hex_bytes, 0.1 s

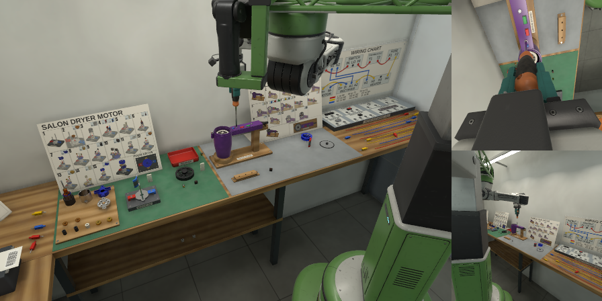R 22 459 1141, 0 100 0, 37 0 -93, 33. Base. Camera 793, -2 55 84, 100 3 0

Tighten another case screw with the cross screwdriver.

8068138028007FD549BEE800800800
